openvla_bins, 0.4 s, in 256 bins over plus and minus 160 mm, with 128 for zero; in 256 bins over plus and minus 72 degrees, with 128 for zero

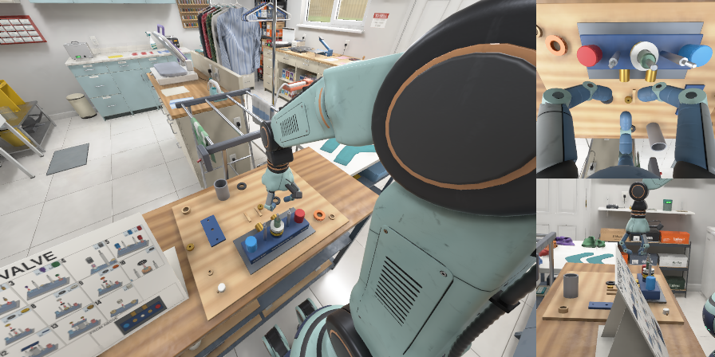R 30 76 600, 2 73 69, -100 4 -2, 39, tips 0 -29 133, 23 13 133, -23 14 133. Base. Camera 634, 0 -72 -70

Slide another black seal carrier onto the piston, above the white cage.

129 129 201 128 127 129 91 128 128 128 128 128 128 128 128 128 128 128 128
